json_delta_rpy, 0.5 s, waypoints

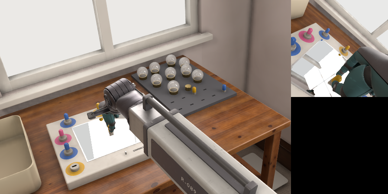R 678 -190 903, 6 -3 -100, 89 -45 7, 0, tips 16 40 121, 15 65 123, 7 33 70, -8 29 64, -17 31 56. Base. Camera -5 374 1566, 57 -62 -54, -78 -62 -10

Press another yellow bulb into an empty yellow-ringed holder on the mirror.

{"arm": {"position": {"x": 25.9, "y": 118.6, "z": -2.7}, "rotation": {"roll": 0.0, "pitch": -1.0, "yaw": -0.6}, "thumb": {"thumb_x": 0.9, "thumb_y": 12.7, "thumb_z": -5.5}, "index": {"index_x": 1.8, "index_y": -12.3, "index_z": -2.6}, "middle": {"middle_x": -0.1, "middle_y": -0.1, "middle_z": 0.1}, "ring": {"ring_x": -0.2, "ring_y": 0.2, "ring_z": -1.5}, "little": {"little_x": 0.5, "little_y": -0.2, "little_z": 1.2}}}
